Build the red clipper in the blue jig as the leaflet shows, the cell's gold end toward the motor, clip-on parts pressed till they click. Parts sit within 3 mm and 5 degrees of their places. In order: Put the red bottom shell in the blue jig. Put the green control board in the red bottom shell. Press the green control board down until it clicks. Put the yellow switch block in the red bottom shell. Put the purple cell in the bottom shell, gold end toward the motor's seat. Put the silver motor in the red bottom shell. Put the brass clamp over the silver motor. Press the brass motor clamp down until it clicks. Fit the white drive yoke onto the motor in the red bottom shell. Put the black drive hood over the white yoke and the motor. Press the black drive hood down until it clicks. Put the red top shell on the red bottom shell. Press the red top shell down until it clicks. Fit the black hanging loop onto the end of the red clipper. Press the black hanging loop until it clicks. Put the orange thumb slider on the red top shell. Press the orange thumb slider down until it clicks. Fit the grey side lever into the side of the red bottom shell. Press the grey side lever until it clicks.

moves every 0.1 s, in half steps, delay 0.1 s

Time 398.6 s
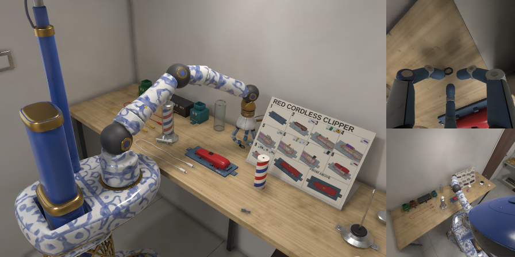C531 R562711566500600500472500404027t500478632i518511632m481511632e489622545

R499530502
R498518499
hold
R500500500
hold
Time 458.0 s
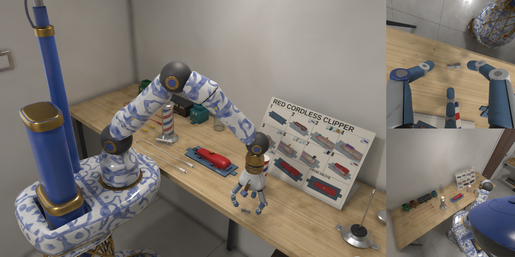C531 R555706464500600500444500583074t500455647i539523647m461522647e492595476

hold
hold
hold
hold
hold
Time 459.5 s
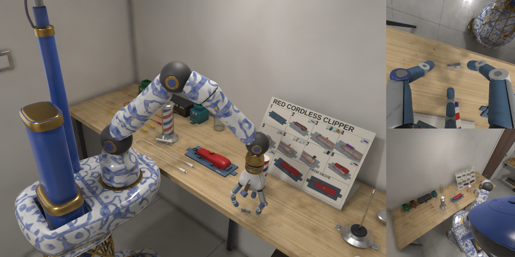C531 R555706464500600500444500583074t500455647i539523647m461522647e491595476

hold
hold
hold
hold
hold
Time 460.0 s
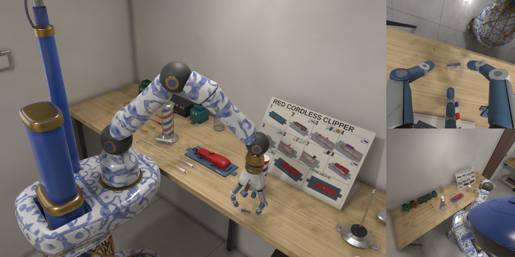C531 R555706464500600500444500583074t500455647i539523647m461522647e492595476

hold
hold
hold
hold
hold
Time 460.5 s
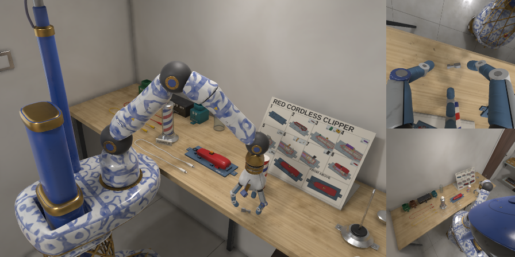C531 R555706464500600500444500583074t500455647i539523647m461522647e492595476

hold
hold
hold
hold
hold
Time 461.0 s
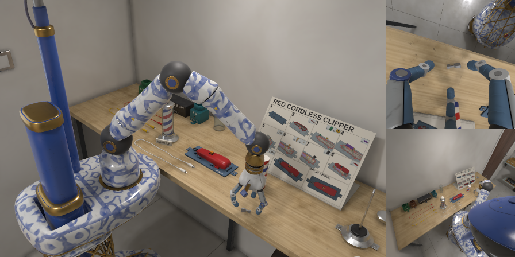C531 R555706464500600500444500583074t500455647i539523647m461522647e492595476

hold
hold
hold
hold
hold
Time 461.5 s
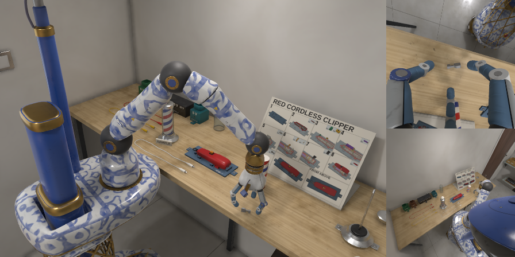C531 R555706464500600500444500583074t500455647i539523647m461522647e492595476

hold
hold
hold
Rt500503500i499499500m497502500
Rt500502501i497498500m496502500
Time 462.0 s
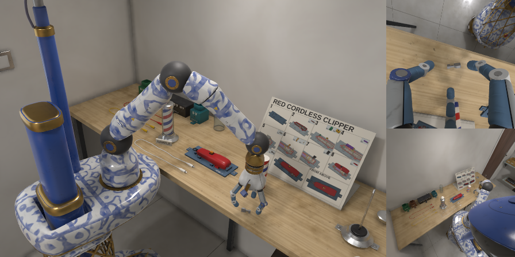C531 R555706464500600500444500583074t500455647i539523647m461522647e492595476

Rt500502501
Rt500503501m496502500
Rt500504500m496502500
Rt500504500m496502500
Rt500504500m496502500
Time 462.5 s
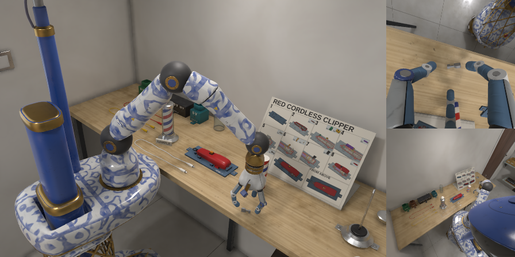C531 R555706464500600500444500583073t500460648i536521647m455525647e492595476

Rt500504500m496502500
Rt500504500m496502500
Rt500504500m497502500
Rt500504500
Rt500504500
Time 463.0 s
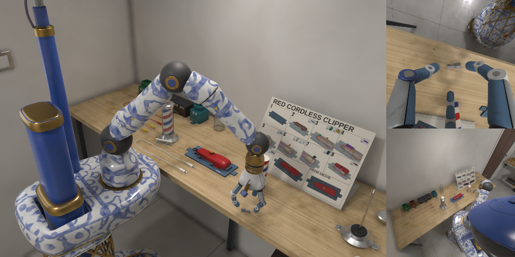C531 R555706464500600500444500583072t500467648i536521647m450528647e492595476

Rt500504500
Rt500504499
R502506501500498500500t500507499
R504518508t500506499
R505528511
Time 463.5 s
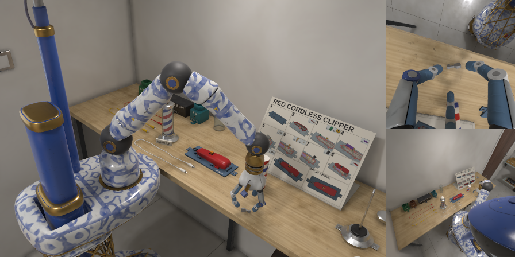C531 R556707464500600500443500582067t500474647i536521647m450529647e492595476

R503530507
R502524501
hold
R500502500
hold
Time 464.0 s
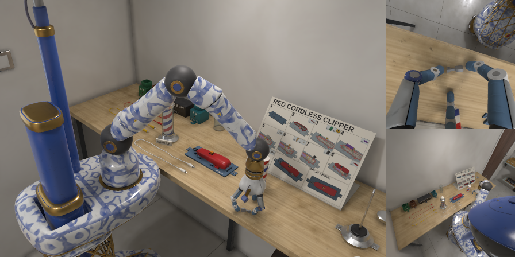C531 R556713465500600500443500582066t500477647i536521647m450529647e495598476

R500500500
hold
hold
Rt500504500i496498500
hold
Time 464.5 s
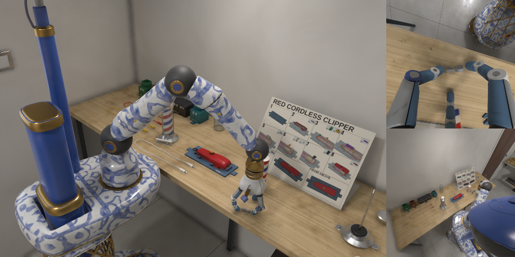C531 R556713465500600500443500582065t500477647i536521647m450529647e495598476

Ri496498500
Ri496498500
Ri496498500
Ri496498500
Ri496497500
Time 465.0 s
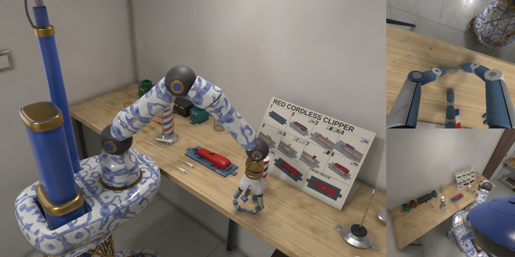C531 R556713465500600500443500582059t500481647i530518647m450529647e495598476

Ri496497500
Rt500501499i496496499
Rt500502499i496495499
Rt500503499i495495498
Rt500504499i495495498
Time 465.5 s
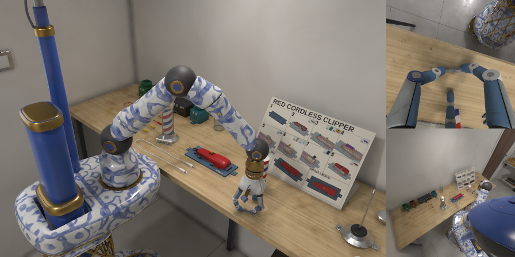C531 R556713465500600500443500582057t500480647i528516647m450529647e495598476

Ri495495498
hold
R500494500
R500482500
R496460502
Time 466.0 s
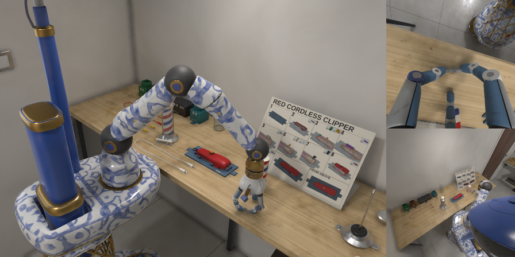C531 R556712465500600500443500582057t500480647i528516647m450529647e495598476

R492436509500502500500
R475430529500506500500
R453446555499512502500
R439470582499518502500
R436488601501520503500
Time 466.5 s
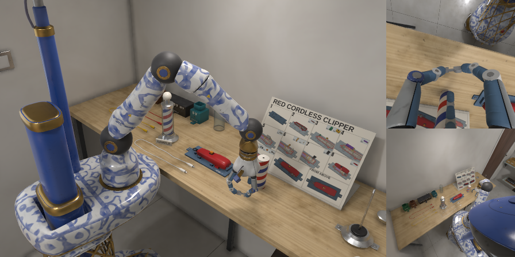C531 R549698473501600499448501586057t500480647i528516647m450529647e485589481

R441498615502522501500
R450500623502524501500
R463500628499524502500
R477500630499522502500
R489502619502520501500
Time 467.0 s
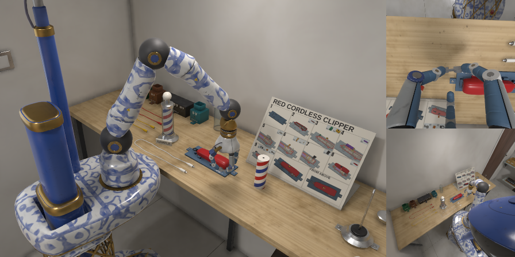C531 R536697505500600499468501595057t500480647i528516647m450529647e474583493

R498504595502516501500
R503516563502510501500
R503536531502506501500
R500542510
R501534503
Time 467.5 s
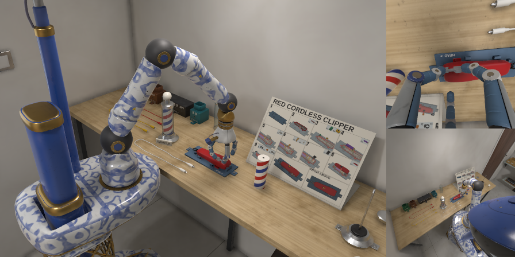C531 R535702523499600499478501598057t500480647i528516647m450529647e478585502

R500520500
R500508500
hold
hold
hold
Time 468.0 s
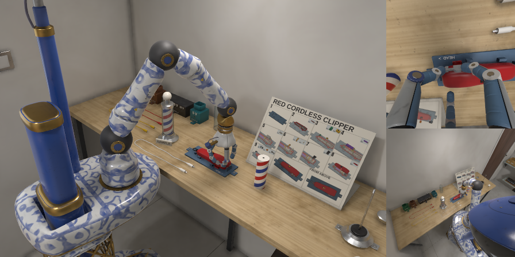C531 R535706523499600499478501598057t500480647i528515647m450529647e480587503

hold
hold
hold
hold
hold
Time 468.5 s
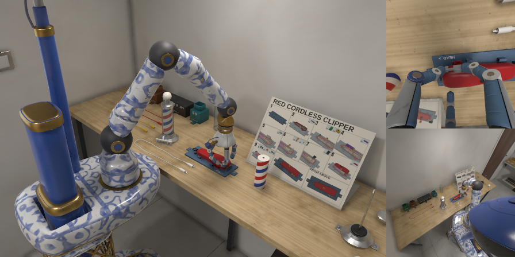C531 R535706523499600499478501598057t500480647i528515647m450529647e480587503

hold
hold
hold
hold
hold
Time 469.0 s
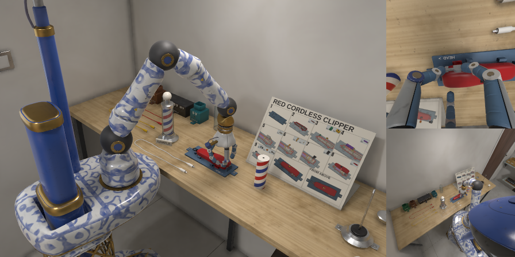C531 R535706523499600499478501598057t500480647i528515647m450529647e480587503

hold
hold
hold
hold
hold
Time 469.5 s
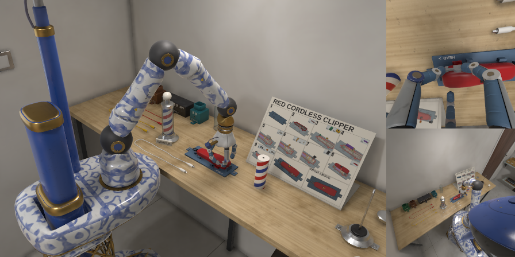C531 R535706523499600499478501598057t500480647i528515647m450529647e480587503

hold
hold
R498500499506498495500
R497500498512498489500
R493500495520496485500
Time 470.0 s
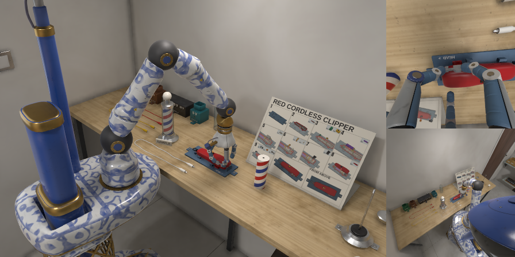C531 R535706523502600502477498597057t500480647i528515647m450529647e480587502

R492502494521496483500
R495502494516496487500
R498504496
R500504500501500498500
R500502500
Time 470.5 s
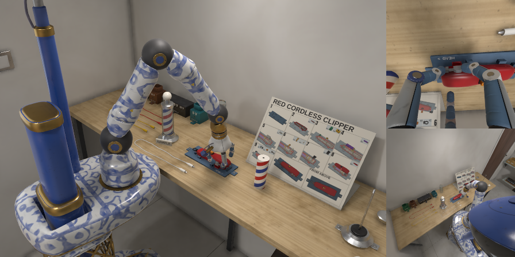C531 R534707523512598515474488596057t500480647i528516647m450529647e476584495

hold
hold
R500500500499500502500
R499502502492498504500
R500504500487496508500
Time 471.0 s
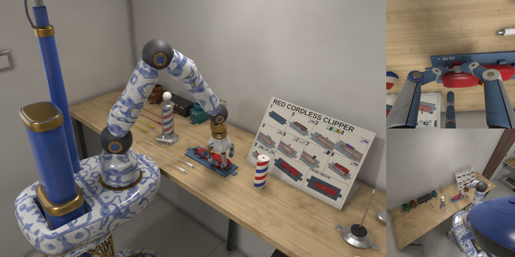C531 R534707523511598514474489596057t500480647i528516647m450529647e476584495

R502506501488498507500
R500506500
R500504500
R500504500
hold
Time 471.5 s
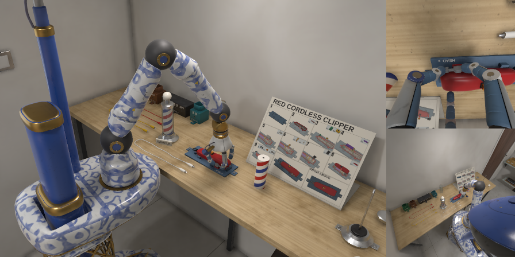C531 R534708523508599508473495596057t500480647i528516647m450529647e478585499

R500502500
hold
hold
hold
hold
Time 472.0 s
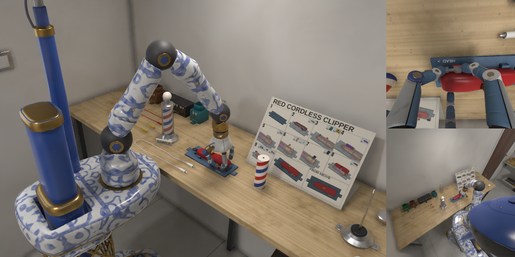C531 R534709523508599508473495596057t500480647i528516647m450529647e478585499

hold
Rt500496499i504502500
Rt500497499i505503501
Rt500497499i506503501
Rt500496500i506503501
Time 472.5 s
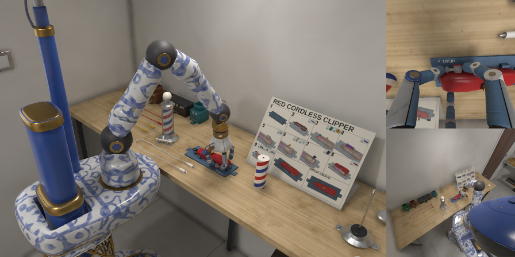C531 R534709523508599508473494596061t500478646i531518647m450529647e478585499

Rt500495500
Rt500494501i504502500
Rt500494501
Ri503503499
Rt500497500
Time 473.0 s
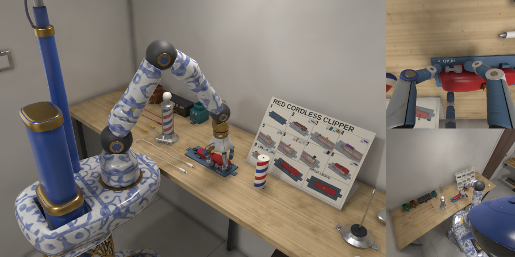C531 R534709523508599508473494596069t500470647i534519647m450529647e478585499

Ri503504500
Ri505503500
Ri505502500
R500498500t500491497i498498497m502499500
R500488500t500495492i492495490m507496500
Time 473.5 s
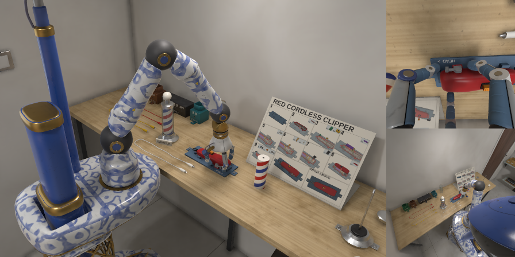C531 R534709523508599508473494596075t500467647i540523647m450529647e478585499

R500474500t500501488i490494488m510494500
R498460499t500502494i496498494m510494499
R498454499t500502497i498498496m510494494
R495468504503496499500i499499498m511494490
R488488511504490498500t500500499m505497494
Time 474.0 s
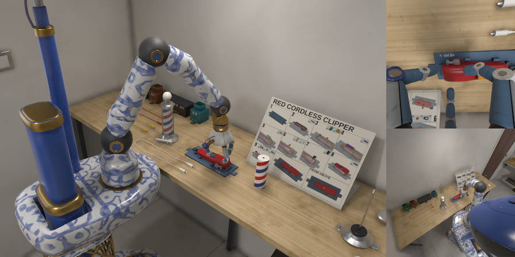C531 R533700523508599508473494596057t500465636i529517635m464520643e473583497

R473500525506482495500t500500499m504498494
R461506536510474492500t500501500m501500500
R463524533510476492500t500500503i496498499m504498499
R476540520506484495500t500499501i500501500m502499497
R489538509504492498500t500501499i499500500m500500499
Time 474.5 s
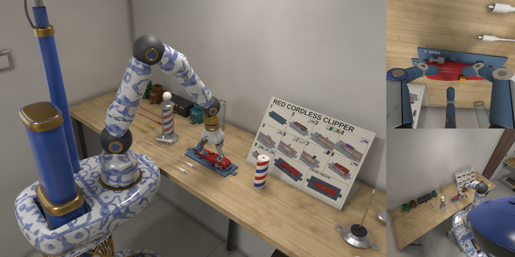C531 R526703530511598516456490589050t500466637i527516634m471517637e469581496

R496528502t500503497i498499499m502499499
R500518500t500501498i502500500m500500499
R502514501
R500514500i502501501
R500514500
